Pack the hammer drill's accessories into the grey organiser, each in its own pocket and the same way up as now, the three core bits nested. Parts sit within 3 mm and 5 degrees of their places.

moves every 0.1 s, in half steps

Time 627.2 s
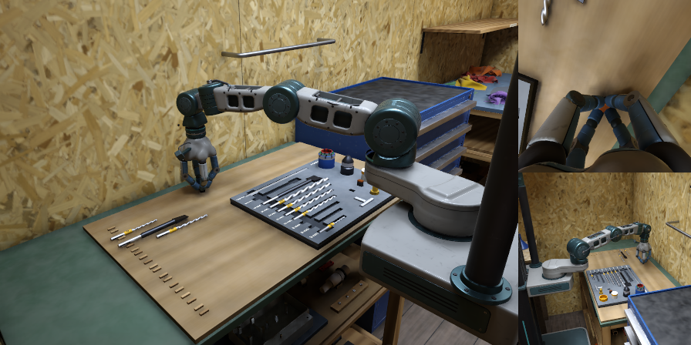C526 R452639518500600500461500592006t500488656i514500658m500512657r484500658e516567487

R500476500
R516462499500504500500
R543454496502508499500
R574460491504516499500e577442501
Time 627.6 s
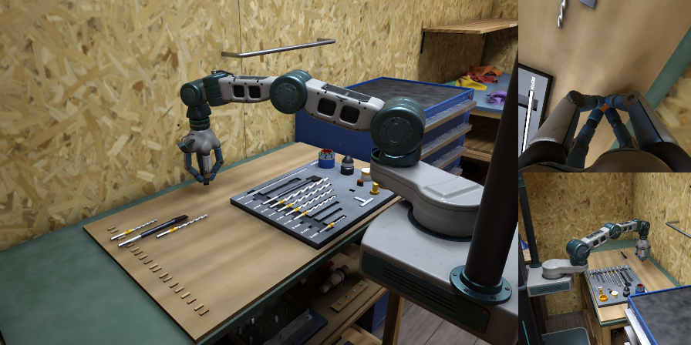C526 R457631518500600501465499594006t500488657i514500658m500512657r484500658e521561487

R600474486504524499500e599440499
R616488484506530498500e611440489
R624494483506534500500e614446484
R628498482506538500500
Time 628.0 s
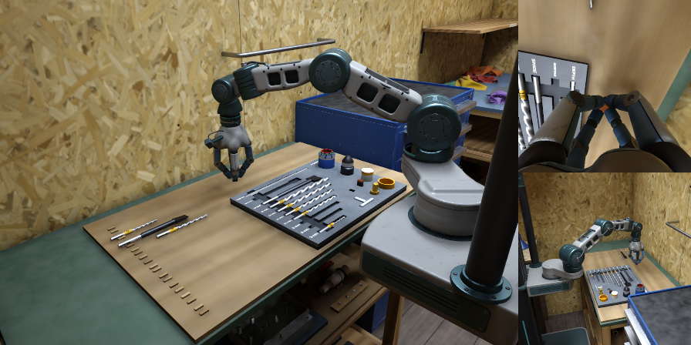C526 R482628515500600506487494599006t500488657i514500658m500512657r484500658e543549485

R630500482508542500500
R628500482508546500500
R627500480509546502500
R630500482509546502500
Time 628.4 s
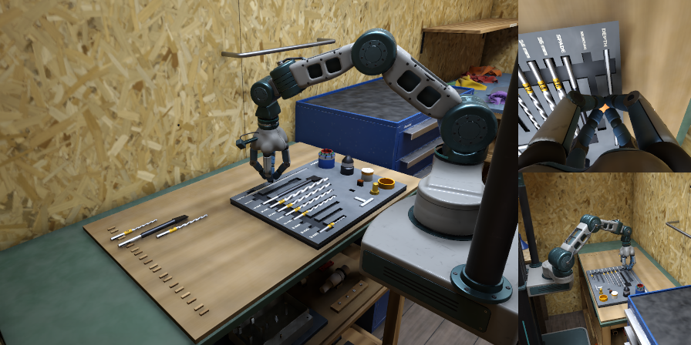C526 R509629511502599513520487597006t500488657i514500658m500512657r484500658e566537478

R630500482511546503500
R629498484511546503500
R628498482509544504500
R626500483508542506500
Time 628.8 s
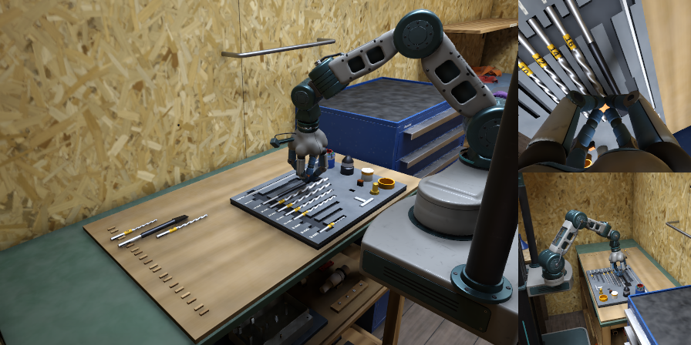C526 R536629508503598520551481584006t500488657i514500658m500512657r484500658e586528468

R626500483508538506500e580454467
R620500485507532504500e572454475
R607504488507526502500e562466476
R584510489504520501500e545480481
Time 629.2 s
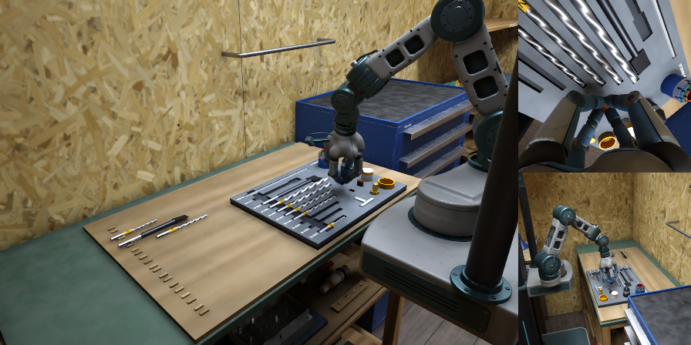C526 R560629505504597525569479569006t500488657i514500658m500512657r484500658e602519462

R556518492502512499500e520488496
R530520498500506500500e504494505
R512512499
hold
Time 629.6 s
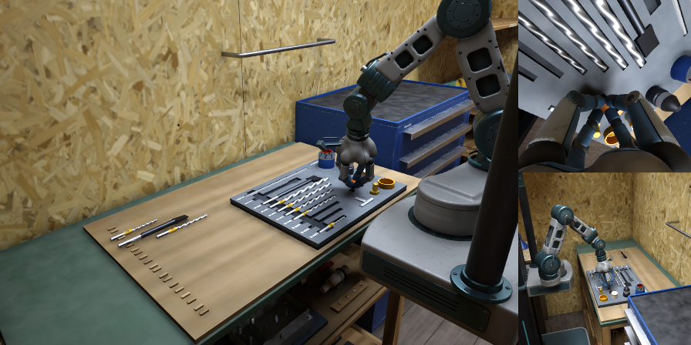C526 R566632504505597525572479566006t500488657i514500658m500512657r484500658e605517461

hold
hold
R499506502
R497510505
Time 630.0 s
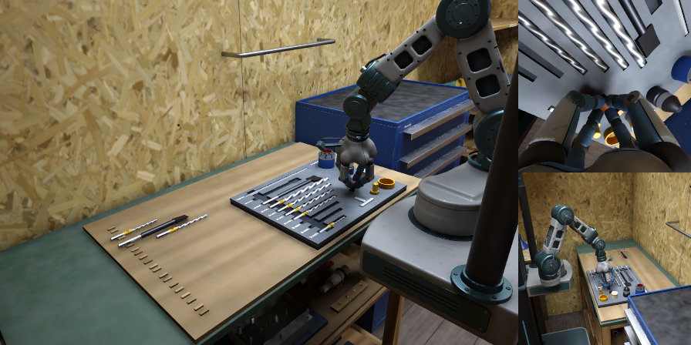C526 R566632504505597525572479566006t500488657i514500658m500512657r485500658e604517461

R497512505
R500510500
R501506498494502500500
R499502498488502501500
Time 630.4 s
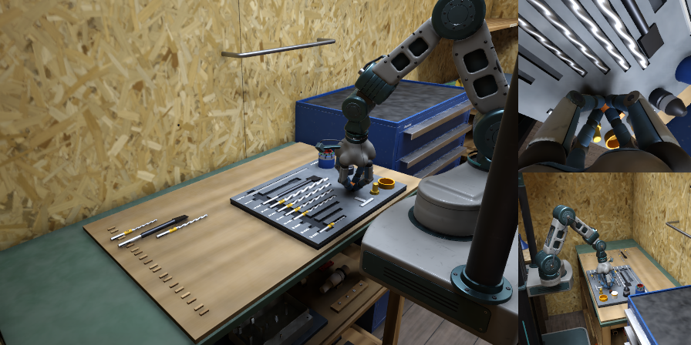C526 R566634504505597523572481566006t500488657i514500658m500512657r485500658e603518463

R501504502478500504500
R502504508471500506500
R503506510471500506500
R501508510474498505500
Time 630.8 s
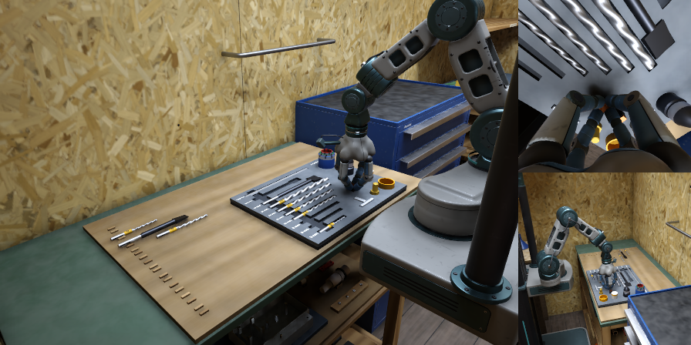C526 R566635505502600506573494568006t500488657i514500658m500512657r485500658e605519468

R500506506
R501506504494500502500
hold
hold
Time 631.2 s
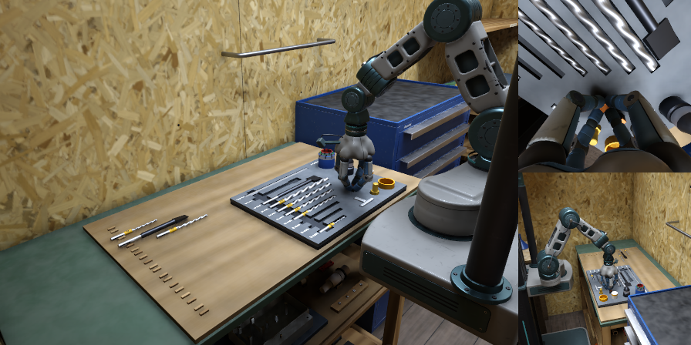C526 R566636505500600499572500569006t500488657i514500658m500512657r485500658e605520472

hold
Rt500506497i488500494m500490494r512500494
Rt500501499i498500499m500498499r502500499
Rt500498500i502500500m500502500r498500500
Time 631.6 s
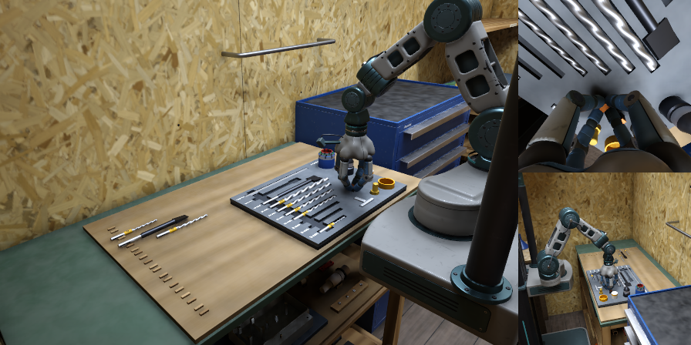C526 R566636505500600500573500569008t500487657i515500658m500513657r484500658e605520472

Rt500496500i504500500m500504500r496500500
Rt500494500i506500500m500506500r495500500
Rt500494500i506500499m500506500r495500499
Ri503500499r498500499
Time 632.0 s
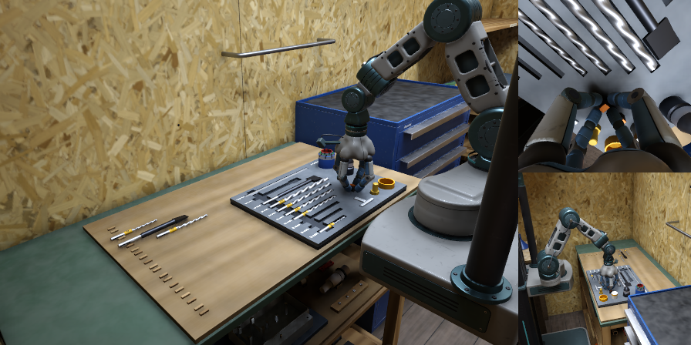C526 R566636505500600500573500569020t500480657i521500658m500519657r479500658e605520472

Rt500498501
R500496500r501500500
R500486500
R500476500
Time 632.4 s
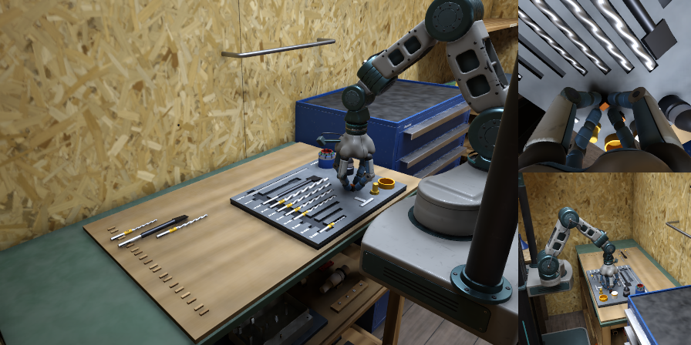C526 R566634505500600500573500569023t500479658i521500657m500521657r479500657e605520471

R500470500
R500474500
R500486500
hold
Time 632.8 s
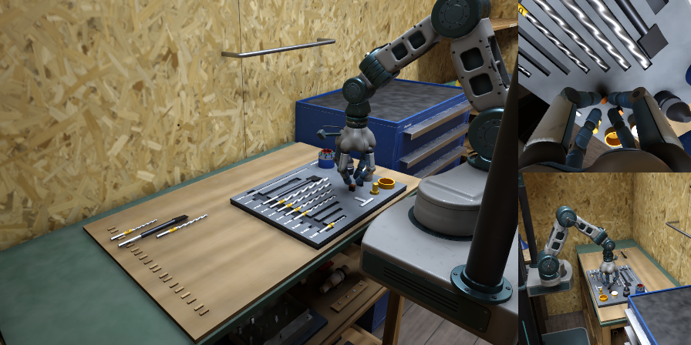C526 R566630505500600500573500569023t500479658i521500657m500521657r479500657e607518469

hold
R500500500
Rt500496500i504500500m500504500r496500500
R489494497
R475488493500498500500
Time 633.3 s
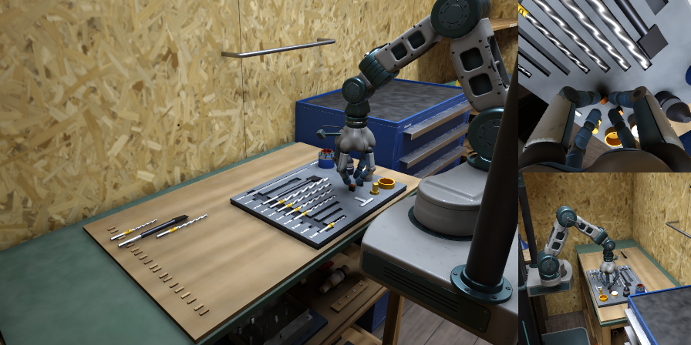C526 R566630505500600500573500569028t500477658i523500657m500523657r477500657e607518469

R452488486500494500500
R430494480500492500500
R409498472500490500500
R393500468500486500500e438520507
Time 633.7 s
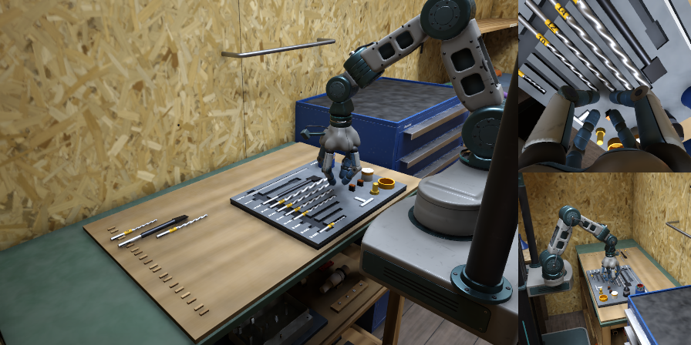C526 R552628501501600500569500573030t500475658i525500657m500524657r475500657e600519471

R384500464500482500500
R384500464500482500500
R382500465501480502500
R382500465501478502500
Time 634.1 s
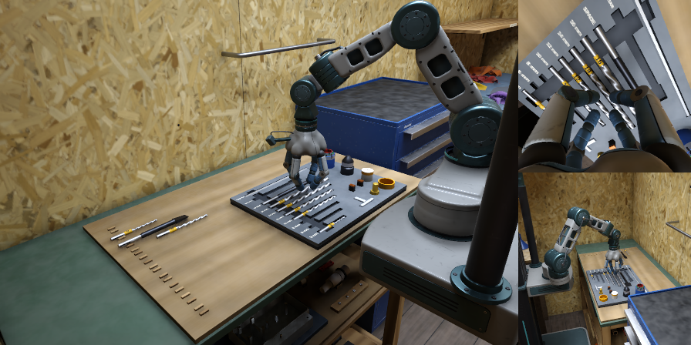C526 R527628494501600500558500581030t500475658i525500657m500524657r475500657e583524473

R381500463501476502500
R381500463501476502500
R382500465501476502500e414540497
R382500465501476502500
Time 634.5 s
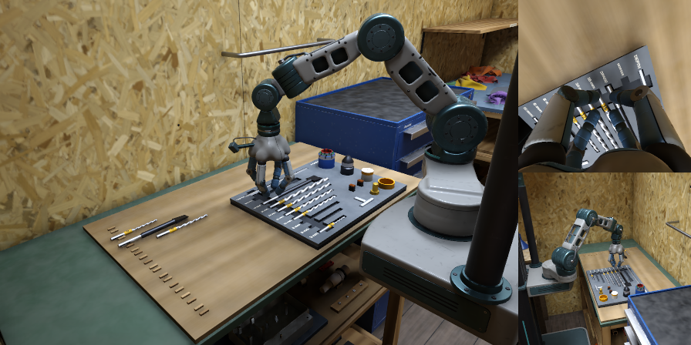C526 R502628486501600500543500590030t500475658i525500657m500524657r475500657e565530473

R384502464501476502500
R382502465501476502500
R382500465501478502500
R381500463501478502500
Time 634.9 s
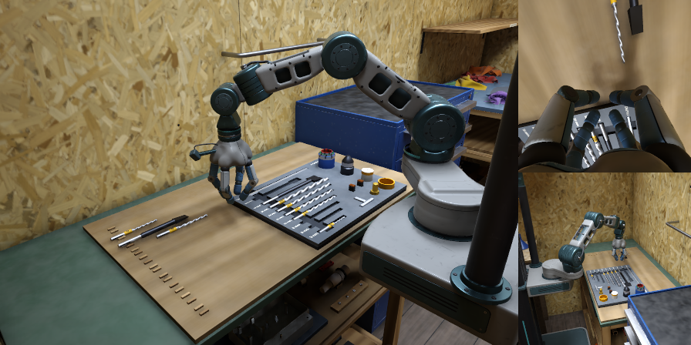C526 R477628479501600500527500596030t500475658i525500657m500524657r475500657e544539472

R381500463501478502500
R382500465501480502500
R384500464501482502500e401556472
R386502466501482502500
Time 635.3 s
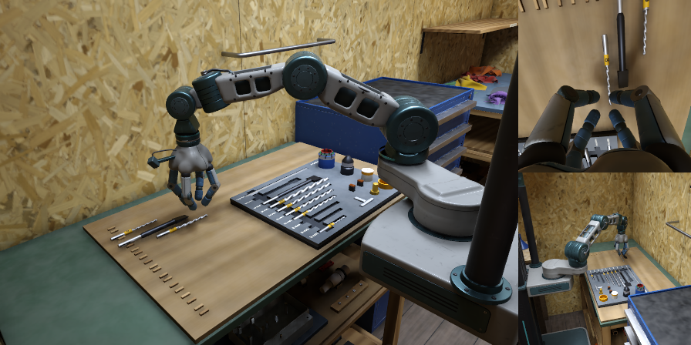C526 R452628471501600500513500599030t500475658i525500657m500524657r475500657e522549467

R396506469501486502500
R411510473501488502500
R438518480502492501500
R464524490502496501500
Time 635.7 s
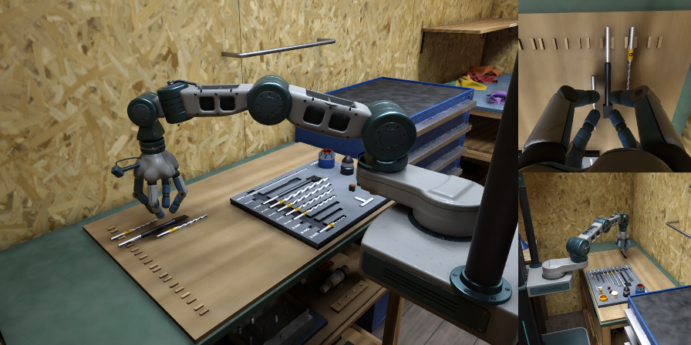C526 R434630466501600500503500600030t500475658i525500657m500524657r475500657e505560459

R483520499
hold
R501500502501500502500
hold
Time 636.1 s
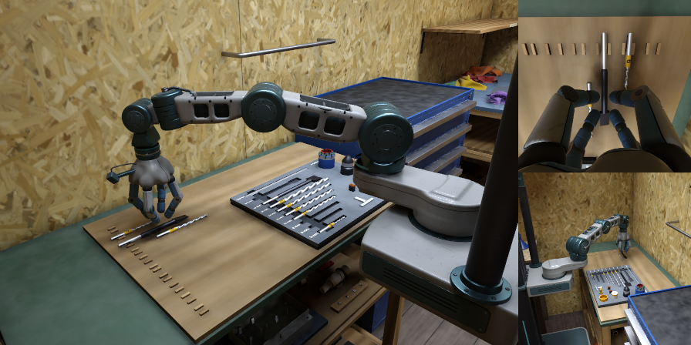C526 R431633465501600500503500600030t500475658i525500657m500524657r475500657e503562458

R500500500
R501506502
R502518501
R505528503
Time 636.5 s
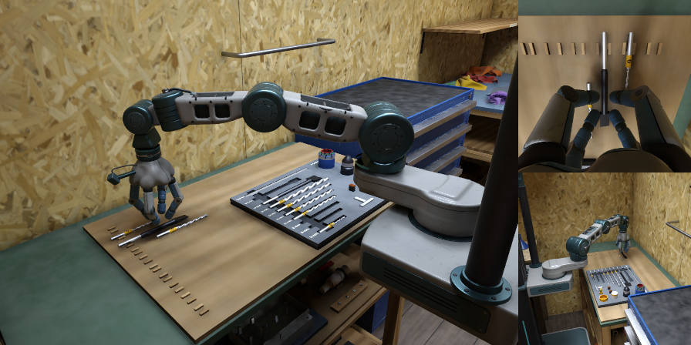C526 R432634466500600500503500600030t500475658i525500657m500524657r475500657e503563458

R504532501
R502530499
R501524502
R501516502
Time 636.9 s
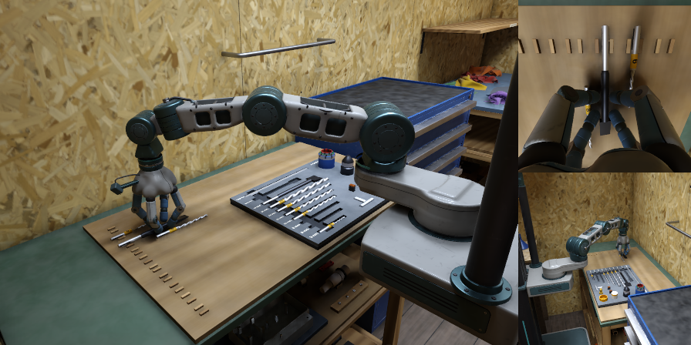C526 R432640466500600500503500600030t500475658i525500657m500524657r475500657e503565459

hold
R500502500
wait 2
Rt500503500i498500500m500498500r502500500
Rt500505500i495500500m500495500r505500500
